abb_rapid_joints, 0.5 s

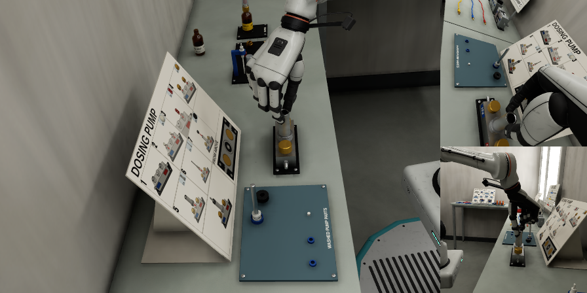R joints 35 -6 109 14 83 -110, 489 -135 123, 1 -1 -100, 77 64 0, 10, tips 14 42 177, 28 83 179, 9 64 99, -14 59 88, -31 58 79. Torso joints 352. Camera 636 726 793, 1 -76 -65, -99 10 -14
MoveAbsJ [34.8,-6.0,109.0,14.4,82.6,-109.9], vmax, fine, tool0;
g_MoveTo 9.9;
Set_thumb [13.6,41.9,177.1];
Set_index [28.1,82.6,178.7];
Set_middle [9.4,63.6,99.1];
Set_ring [-14.1,58.8,87.6];
Set_little [-31.0,58.4,79.2];
Set_torso [352.5];

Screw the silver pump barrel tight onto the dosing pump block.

MoveAbsJ [34.8,-6.1,109.0,14.4,82.6,-109.8], vmax, fine, tool0;
g_MoveTo 17.1;
Set_thumb [21.2,36.6,177.0];
Set_index [21.9,89.5,178.8];
Set_middle [9.4,63.5,98.2];
Set_ring [-14.3,58.7,86.8];
Set_little [-30.6,58.4,79.2];
